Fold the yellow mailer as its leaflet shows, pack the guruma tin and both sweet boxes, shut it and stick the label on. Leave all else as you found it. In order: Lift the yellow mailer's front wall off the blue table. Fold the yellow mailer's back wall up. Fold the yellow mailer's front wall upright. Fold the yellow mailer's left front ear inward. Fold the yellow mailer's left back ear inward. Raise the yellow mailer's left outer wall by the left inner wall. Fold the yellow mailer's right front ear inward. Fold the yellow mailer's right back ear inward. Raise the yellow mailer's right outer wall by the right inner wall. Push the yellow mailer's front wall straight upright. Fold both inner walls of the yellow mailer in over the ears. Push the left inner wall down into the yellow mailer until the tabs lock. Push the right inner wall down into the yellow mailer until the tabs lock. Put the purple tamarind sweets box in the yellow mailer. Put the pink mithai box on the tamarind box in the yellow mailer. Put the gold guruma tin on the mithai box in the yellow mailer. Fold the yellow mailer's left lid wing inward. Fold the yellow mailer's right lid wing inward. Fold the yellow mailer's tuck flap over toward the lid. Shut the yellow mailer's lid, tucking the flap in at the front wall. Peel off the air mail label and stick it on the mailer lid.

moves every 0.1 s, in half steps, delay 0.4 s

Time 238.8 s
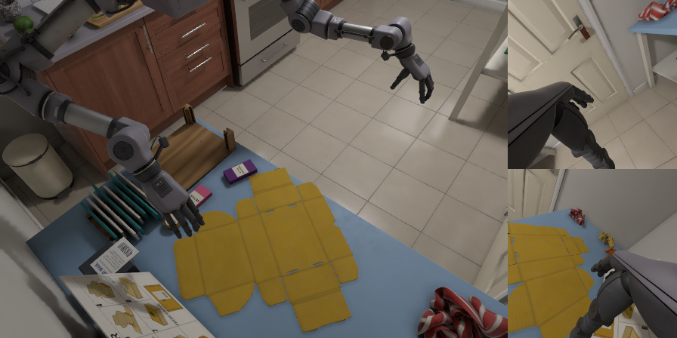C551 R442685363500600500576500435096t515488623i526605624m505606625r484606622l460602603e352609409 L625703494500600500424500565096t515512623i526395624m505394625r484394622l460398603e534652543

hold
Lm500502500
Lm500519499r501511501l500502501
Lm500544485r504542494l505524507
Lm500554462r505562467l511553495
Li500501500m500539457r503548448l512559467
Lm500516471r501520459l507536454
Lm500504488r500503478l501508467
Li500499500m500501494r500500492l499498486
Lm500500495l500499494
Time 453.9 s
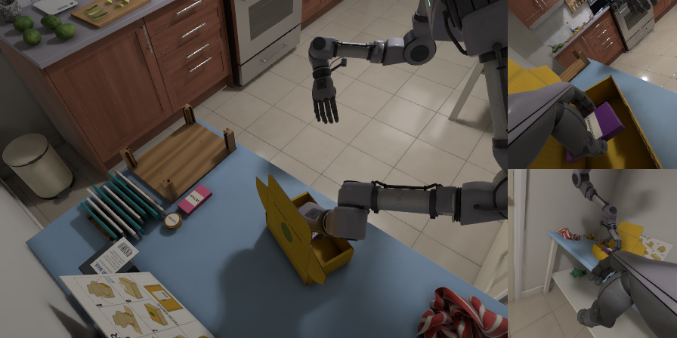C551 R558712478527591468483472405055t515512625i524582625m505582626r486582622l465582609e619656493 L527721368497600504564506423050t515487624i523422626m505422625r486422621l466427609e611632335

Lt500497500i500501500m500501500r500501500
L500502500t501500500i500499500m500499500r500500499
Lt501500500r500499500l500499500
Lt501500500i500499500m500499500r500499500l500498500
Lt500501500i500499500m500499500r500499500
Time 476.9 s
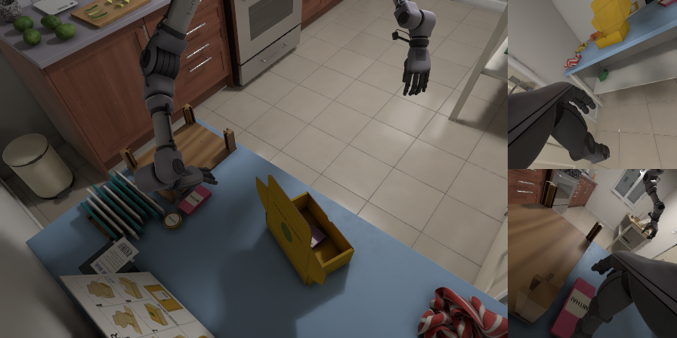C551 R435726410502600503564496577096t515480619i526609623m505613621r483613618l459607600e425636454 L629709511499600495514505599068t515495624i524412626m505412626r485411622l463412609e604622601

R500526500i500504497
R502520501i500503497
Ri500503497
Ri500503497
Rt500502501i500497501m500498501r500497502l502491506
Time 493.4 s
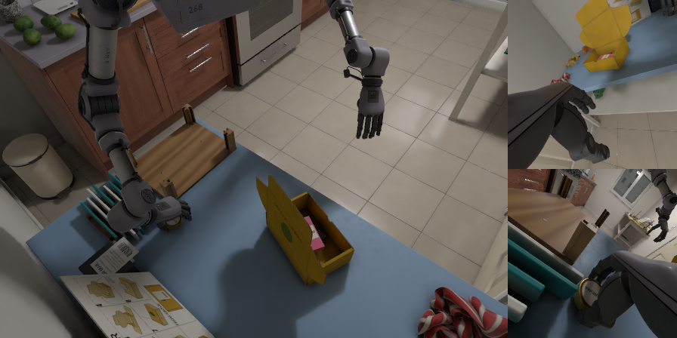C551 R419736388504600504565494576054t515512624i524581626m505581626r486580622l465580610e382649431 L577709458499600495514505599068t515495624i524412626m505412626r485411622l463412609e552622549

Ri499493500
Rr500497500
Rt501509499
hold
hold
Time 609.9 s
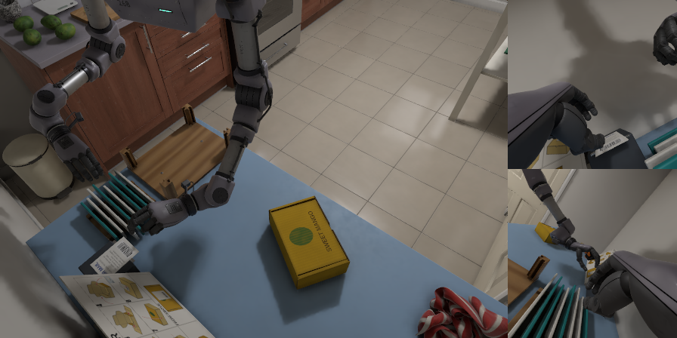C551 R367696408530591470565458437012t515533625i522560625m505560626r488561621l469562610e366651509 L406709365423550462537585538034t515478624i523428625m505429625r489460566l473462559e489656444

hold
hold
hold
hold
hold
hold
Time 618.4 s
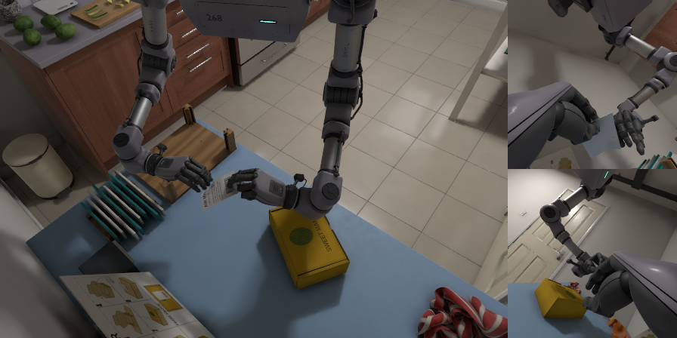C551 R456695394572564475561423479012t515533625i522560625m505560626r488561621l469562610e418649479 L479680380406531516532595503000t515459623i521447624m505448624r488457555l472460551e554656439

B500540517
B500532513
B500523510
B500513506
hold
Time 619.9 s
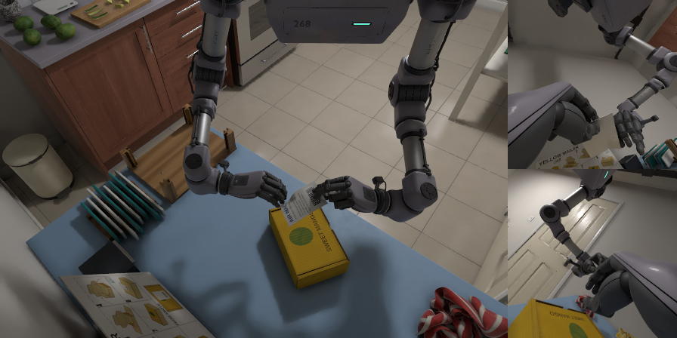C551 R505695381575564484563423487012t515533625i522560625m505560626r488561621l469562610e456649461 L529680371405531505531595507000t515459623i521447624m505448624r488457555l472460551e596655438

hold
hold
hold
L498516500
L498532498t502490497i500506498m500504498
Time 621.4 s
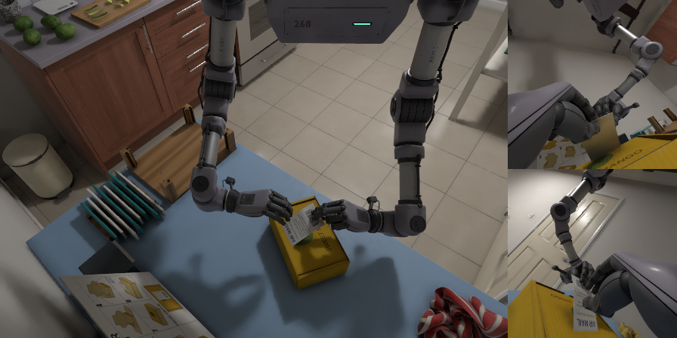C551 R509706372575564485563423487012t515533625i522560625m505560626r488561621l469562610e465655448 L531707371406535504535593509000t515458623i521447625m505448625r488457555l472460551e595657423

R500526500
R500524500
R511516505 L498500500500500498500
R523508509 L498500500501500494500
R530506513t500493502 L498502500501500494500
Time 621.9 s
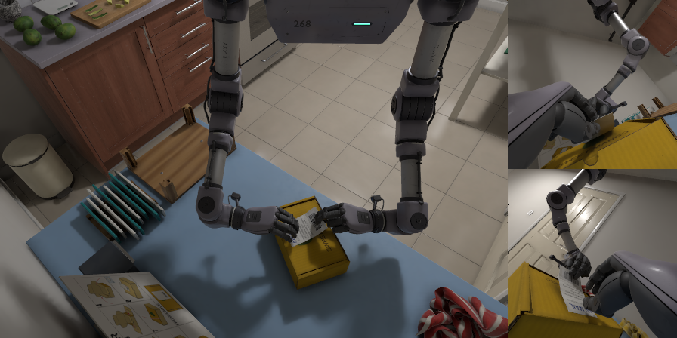C551 R512714365575564485563423488012t515533625i522560625m505560626r488561621l469562610e469656437 L533714372412548506548587513000t515458623i521447625m505448625r488457555l472460551e596657426

R529506511t500491502 L498502498501500494500
R529504511t500490503 L498500498503500494500
R530506513t500488503 L498500500
R519510510t500487503 L498500500500500498500
R509514505t500486503 L498500500500500498500
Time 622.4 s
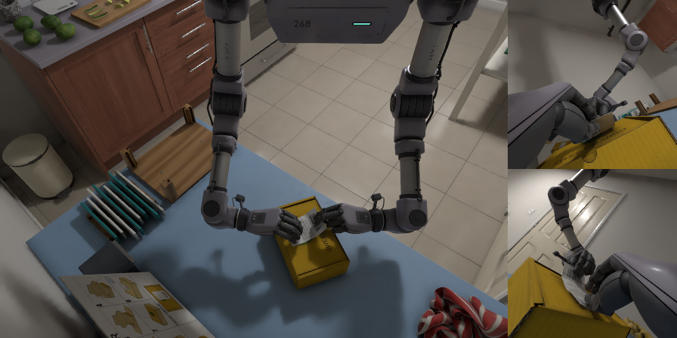C551 R516717366575564485563423488006t515539623i522560625m505560626r488561621l469562610e472657436 L533714372415551507552584514000t515458623i521447625m505448624r488457555l472460551e595657427

Rt500484503
Rt500481504 Lt500491496i499509496m500503498
Rt500479504
Rt500477505
Rt500476505 Lt500493498i500506498m500502499
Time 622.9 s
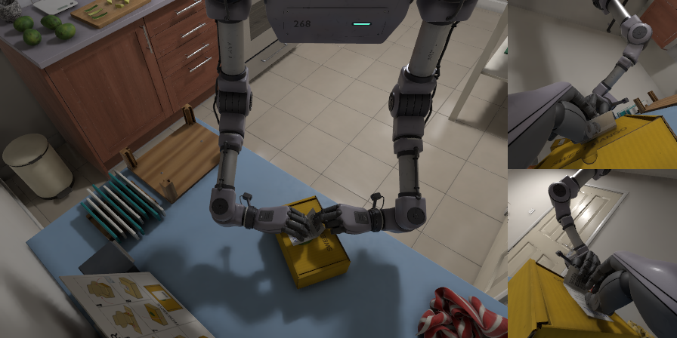C551 R520717367575564485563423488004t515541622i522560625m505560626r488561621l469562610e476657438 L532714372417554508555582515000t516458624i521446625m505448624r488457555l472460551e595657429

Rt499474505 Lt500497500i500502500m500501500
Rt499473504 Lt500501500i500499500m500499500
Rt499472504 L502500502
Rt499471504 Li500500499m500499500
Rt499469504 Lt500502500i500499500m500499500
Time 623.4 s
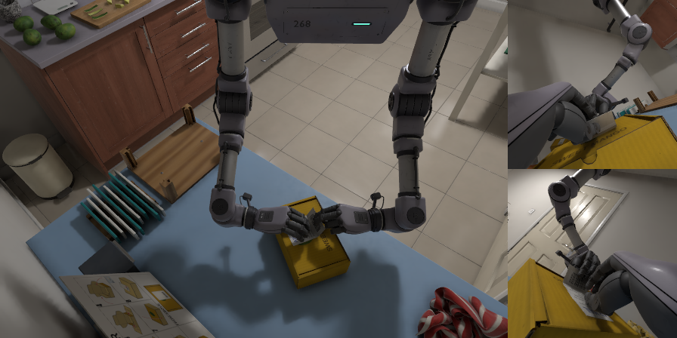C551 R520717367575564485563423488005t516540622i522560625m505560626r488561621l469562610e476657438 L532714372417555508555582515000t516459623i521446625m505448624r488457555l472460551e595657429

Rt498468504 Lt500504500i500497500m500497500
Rt498467504 Lt499509500i501493500m500492500r500501503l500501502
Rt498466503 Lt499511501m500492501r500501505l500501504
Rt498465503 Lt499511502m500494501r500501505l500501504
R505516508t497464503 Lt498510502m500497501r500501506l500501505
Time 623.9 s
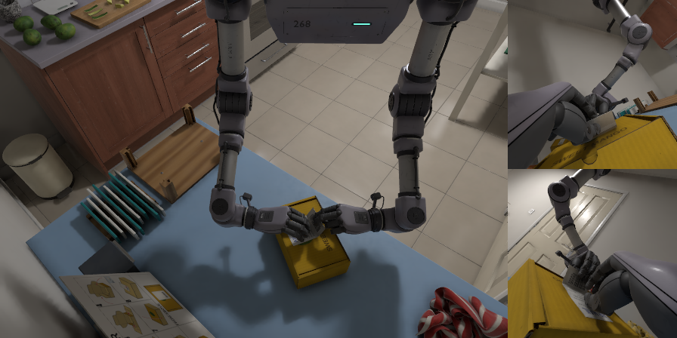C551 R520717367575564485563423488006t516540623i522560625m505560626r488561621l469562610e476657438 L532714372417555508555582515000t516460623i521444625m505447624r488457555l472460551e595657429

Rt497464503 Lt498509501r500501505l500501504
Rt497463503 Lr500501504l500501503
Rt497463502 Lt498504501l500500502
Lt498501501l500500501
Lt498499501
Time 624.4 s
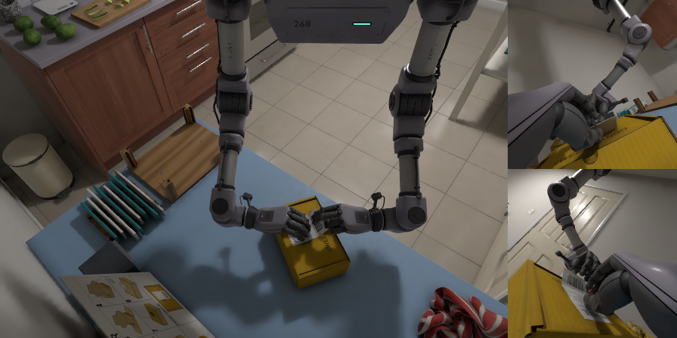C551 R521716367576564485563423488007t516538623i522560625m505560626r488561621l469562610e476657438 L532714372417555508555582515017t516470624i522438625m505438625r488459562l473462556e595657429

hold
L500500502t498498500
L509498505t498498500
Rt497463503 L521494508t498497500
L531492511t499497499
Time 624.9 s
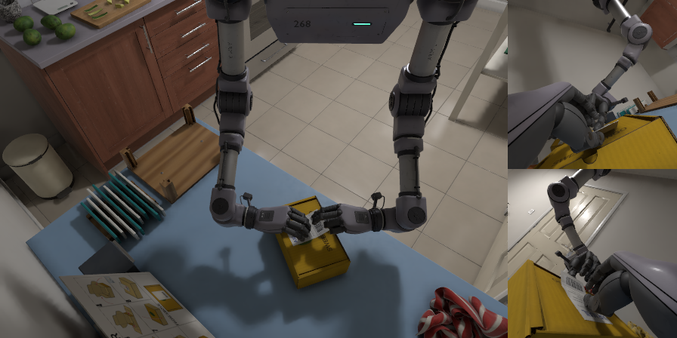C551 R521716367576564485563423488008t516537623i522560625m505560626r488561621l469562610e476657438 L532714372417555508555582515022t515475625i522437625m505437625r489460566l473462559e595657429

Rt497462503 L542490511t501496499
Rt495461502 L543488507
Rt493461502 L550484498t503495499
L556478482
Rt493462502 L563472469t501499500
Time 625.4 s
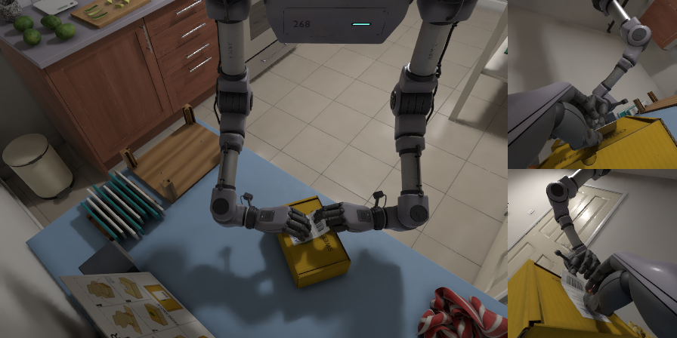C551 R521716367576563485562423488007t518538623i522560625m505560626r488561621l469562610e476657438 L535713373416554507555582515021t511473626i522437625m505437625r489460566l473462559e597657430

Rt493462502 L568470462t501500500
Rt492462502 L564472465
L540482477
hold
Rt491462502
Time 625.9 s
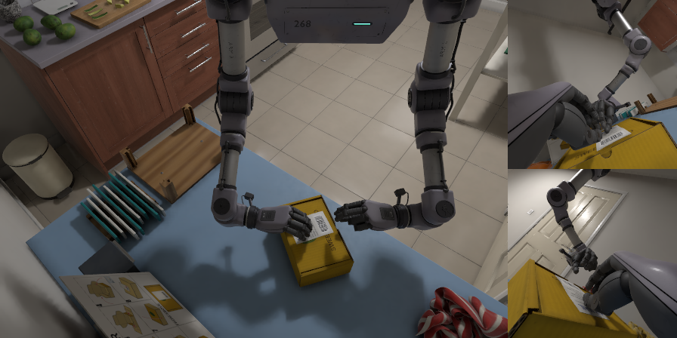C551 R522716368576563485562423488007t518538623i522560625m505560626r488561621l469562610e476657438 L549708370417555508555582515017t514469625i522437625m505437625r489460566l473462559e609655431

hold
hold
hold
hold
Rt491462502 L496502500
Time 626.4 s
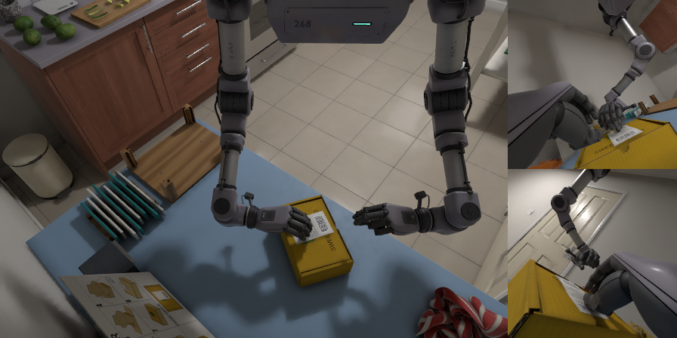C551 R522717368576563485562423487006t517539623i522560625m505560626r488561621l469562610e476657438 L558704365417555508555582515017t515469625i522437625m505437625r489460566l473462559e616653427

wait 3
R509512505500506502500
R521508510500510504500
R532508513500508502500t491463502
R540512514
R544516513500502500500t497467501
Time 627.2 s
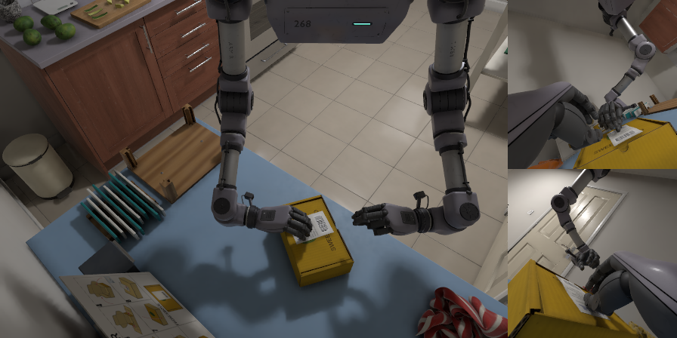C551 R522717368576563485562423487006t516539623i522560625m505560626r488561621l469562610e476657438 L558705365417555508555582515017t515469625i522437625m505437625r489460566l473462559e616653427

R544518515t501468501
R544518515t502470501
R542520517t504472502
R542518517t506473502
R538516518t507474502
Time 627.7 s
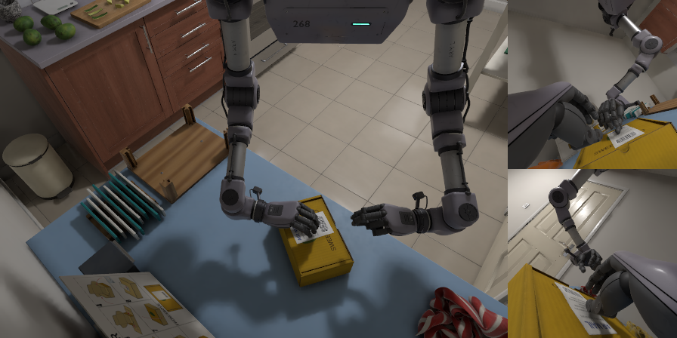C551 R528715369574565481563424485013t508532624i522560625m505560626r488561621l469562610e482656445 L557705365416554508555582515017t515469625i522437625m505437625r489460566l473462559e616653427

R526500515t509474503
R509480511t509475503
R499468508t508480502
R491462509t505489500
R473454527t501502499
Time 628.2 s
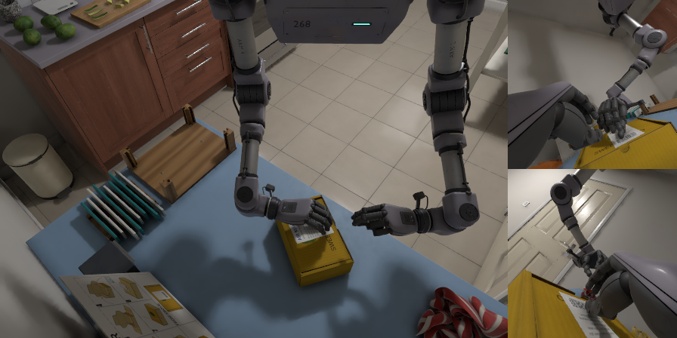C551 R537715371574565480563424485015t510531624i522560625m505560626r488561621l469562610e490656446 L558705365417555508555582515017t515469625i522437625m505437625r489460566l473462559e616653427

R453450552t497519498 L500500500
R443448565t496521498
R443446565t497516498
R445446563
R450452558500500498500
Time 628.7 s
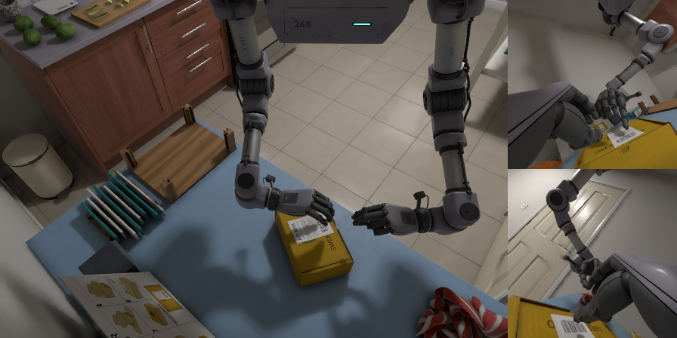C551 R536706375574565481563424484034t519511627i522560625m505560626r488561621l469562610e490654455 L558704365417555508555582515017t515469625i522437625m505437625r489460566l473462559e616653427

R468470538
hold
hold
hold
hold
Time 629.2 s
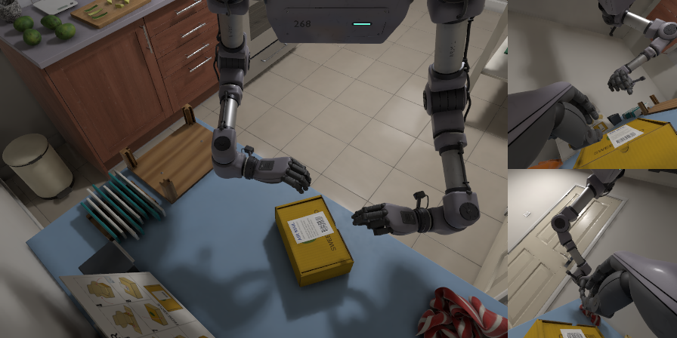C551 R520692392574565481563424484013t515532624i522560625m505560626r488561621l469562610e472647475 L558704365417555508555582515017t515469625i522437625m505437625r489460566l473462559e616653427

hold
R498500500
hold
hold
hold
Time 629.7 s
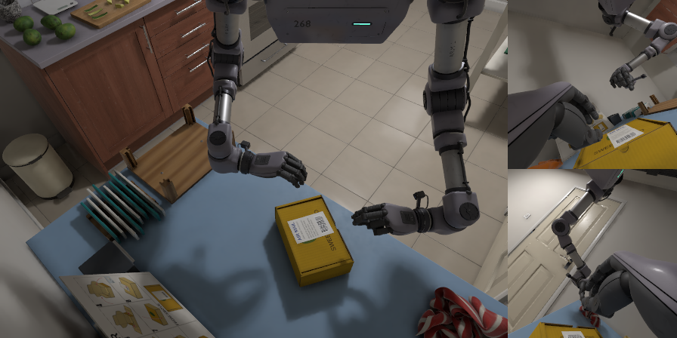C551 R519691393574564481562423484013t515533624i522560625m505560626r488561621l469562610e470646477 L558704365417555508555582515017t515469625i522437625m505437625r489460566l473462559e616653427

R505522471 L512488497t500503500i500496501m500496500
R508544445 L521474494t500502500i500498501m500498500
R513550434 L529468489t500504500i500495500m500496500
R509550437 L525470491t500501500i500499500m500499500
R509550437500498500500 L525472493t500504500i500496500m500496500
R509550439 L523472491t500506500i501494500m500494500
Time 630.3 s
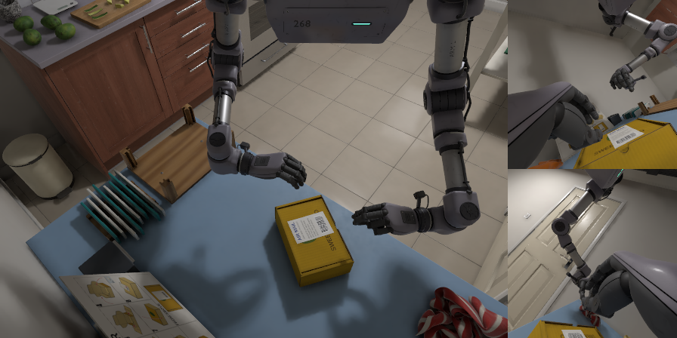C551 R519693391574564481562424484013t515533624i522560625m505560626r488561621l469562610e470647474 L558703365416554508555582516018t515470625i522436625m505436625r489460566l473462559e617653427

R506546449 L515484494t500509500i501492500m500491500
R502540466 L504496500m500494500
R498534482 L498500502
R497530492500500502500 Li500499500
R496526496
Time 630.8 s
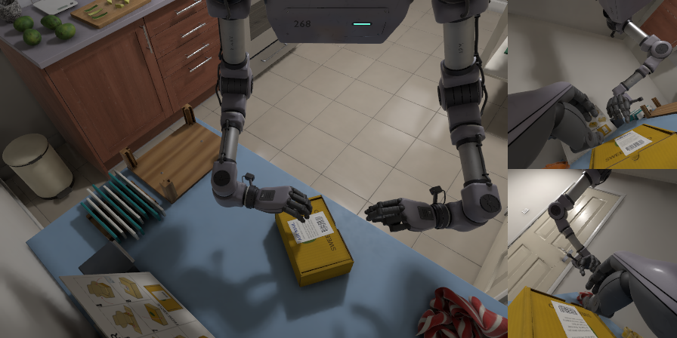C551 R522706373575563482562423485013t515533624i522560625m505560626r488561621l469562610e477655452 L566695362417555508555582515030t515476625i523430626m505430625r489460566l473462559e626650428

R492522499
R486516498
R481508496
R479504494t497490503
R477504495t497488503
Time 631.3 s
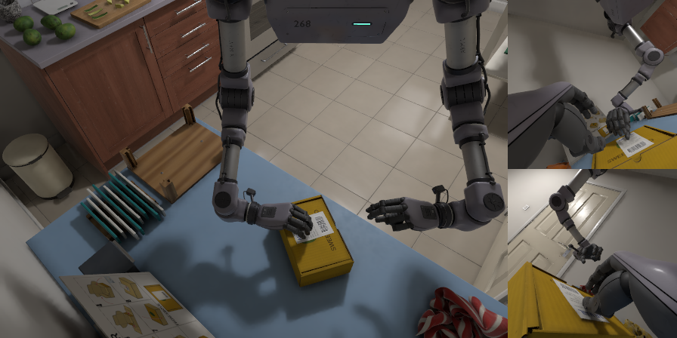C551 R522715368575564482562423485011t515534624i522560625m505560626r488561621l469562610e477657442 L566694362417555508555582515042t515482625i523425626m505425625r489460566l473462559e626649428

R477504495t497486504
R477502496t496484504
R486486498t496483504
R492470501t496482503
R498462502t497486502
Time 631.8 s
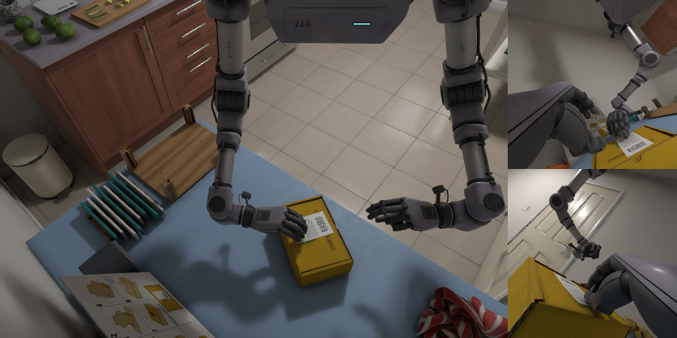C551 R518717367575564482562423485004t517542622i522560625m505560626r488561621l469562610e473657439 L566694362417555508555582515042t515482625i523425626m505425625r489460566l473462559e626650428

R501458506t500496500i500501500m500501500
R505456526t502504499i500503500m500503500r500502500l499502500
R508458549t502508499i500501500m500501500r500501500l500501500
R509460563t501503499i500504500m500504500r500504500l499504500
R509462561500502500500t501502499i500501500m500501500r500502500l500501500
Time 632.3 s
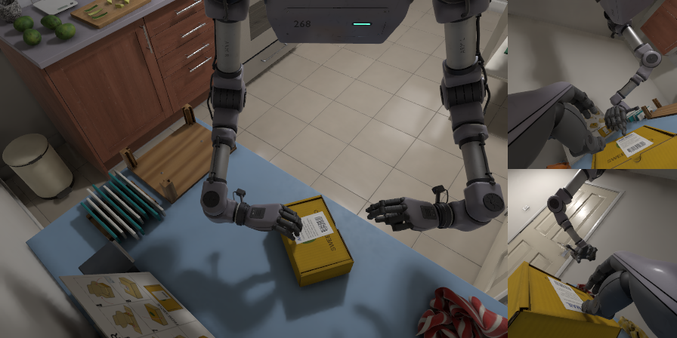C551 R515711366574564482563424485021t513524626i522560625m505560626r488561621l469562610e471656442 L566694362417555508555582515042t515482625i523425626m505425625r489460566l473462559e626650428

R509460561t500497499i500504500m500504500r500504500l499504500
R509460563t500500499i500501500m500501500r500501500l500501500
R509460563500500498500t500497500i500504500m500504500r500503500l499504500
R508464555t500494500i501506500m500506500r499506500l499506500
R506478534
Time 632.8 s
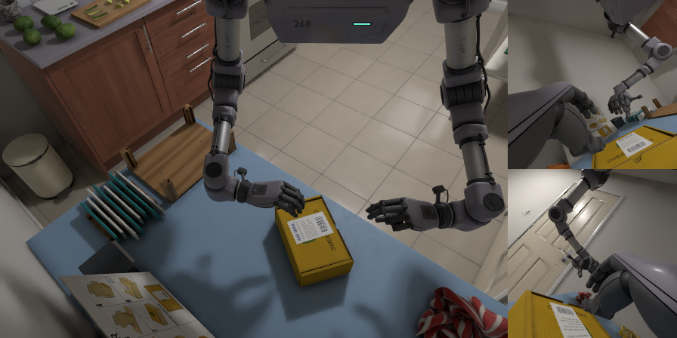C551 R517700379574565481563424484020t515529625i522564625m505564626r488564621l468565610e470653460 L566694362417555508555582515042t515482625i523425626m505425625r489460566l473462559e626650428

hold
R502500500
hold
R500500500
hold
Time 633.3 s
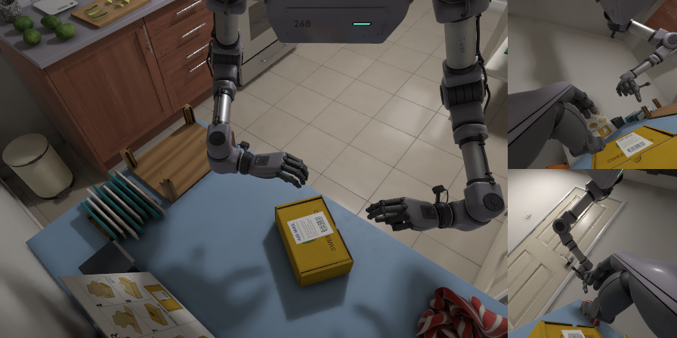C551 R519691394574565481563424484032t515523624i523570625m505571626r487571621l467572610e469646477 L566694363417555508555582515042t515482625i523425626m505425625r489460566l473462559e626650428

L502500500
hold
L502500500
hold
hold
hold
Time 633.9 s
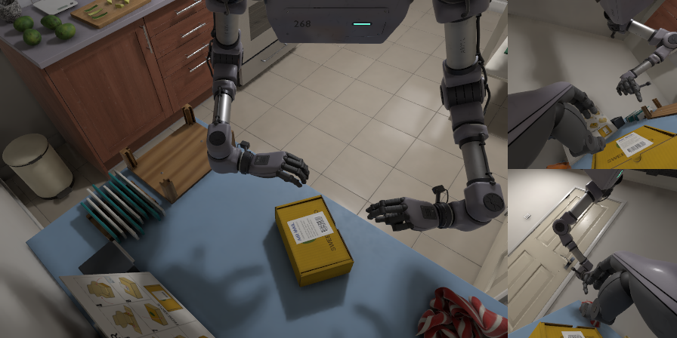C551 R519690393574564481562423484034t515522624i523571625m505571626r487572621l467573610e469646477 L566694362417555508555582515042t515482625i523425626m505425625r489460566l473462559e626649428

hold
hold
hold
hold
hold
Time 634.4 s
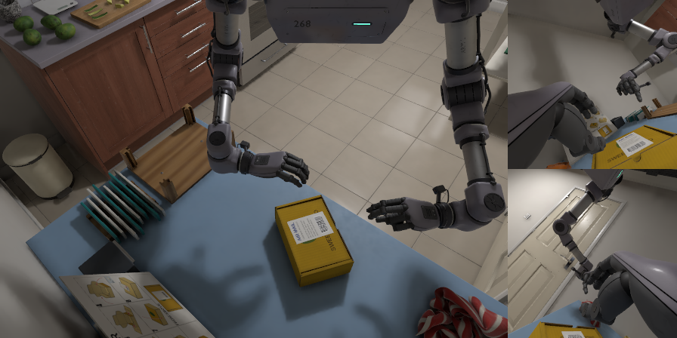C551 R519691393574564481562423484034t515522624i523571625m505571626r487572621l467573610e469646476 L567694362417555508555582515042t515482625i523425626m505425625r489460566l473462559e626649428

hold
hold
hold
hold
hold
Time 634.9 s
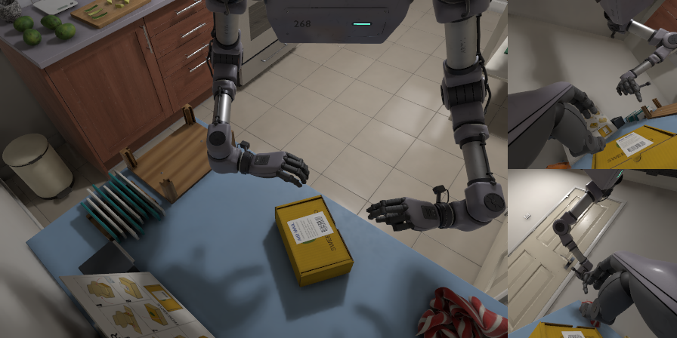C551 R519691393574564481562423484034t515522624i523571625m505571626r487572621l467573610e469646476 L567694362417555508555582515042t515482625i523425626m505425625r489460566l473462559e626649428

done
